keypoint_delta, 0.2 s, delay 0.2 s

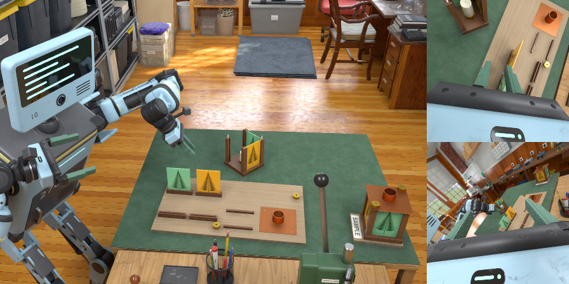R -360 613 901, 82 7 57, 51 35 -78, 110. L -98 844 1251, 56 82 4, 5 2 -100, 30. Base. Camera 1028, -1 54 84, 100 2 0

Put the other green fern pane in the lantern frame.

R500500500 L442500482478507475496508475 B500500500
